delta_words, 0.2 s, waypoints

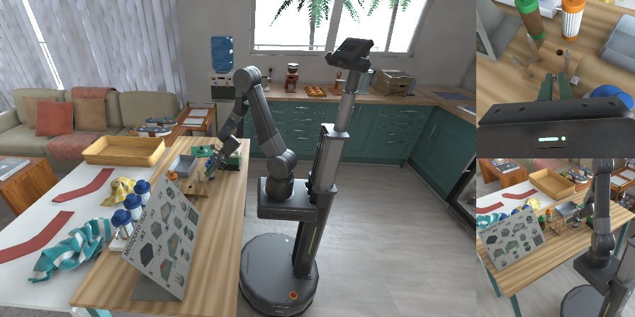R -174 779 1037, -65 69 -31, -43 0 90, 11. Base. Camera 876, 0 55 84, 100 0 0

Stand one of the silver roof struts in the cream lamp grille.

R left 1 tipaway 0 close 3 B500500500
